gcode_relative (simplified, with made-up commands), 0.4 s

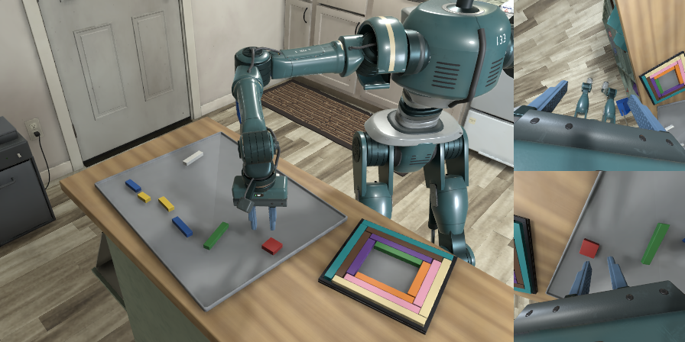R 364 -557 924, -4 8 -100, -25 -97 -6, 30. L 496 79 1182, 0 0 -100, 0 -100 0, 110. Base. Camera 1083 -678 1602, -80 12 -59, 15 99 0

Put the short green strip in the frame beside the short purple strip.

T1 G91 G1 X-20.3 Y-70.0 Z-9.1 A-2.8 B-1.4 C-14.6 S30.1
